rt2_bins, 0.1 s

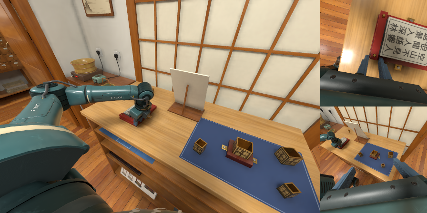R 286 -255 398, 64 44 -63, 61 -79 7, 110. L 426 386 33, 0 32 -95, 100 1 1, 27. Base. Head 32 36. Camera 103 46 465, 68 43 -59, 53 -85 0

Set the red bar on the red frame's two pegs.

0 128 128 128 128 128 128 0 128 128 133 128 128 128 192 128 128 128 128 128
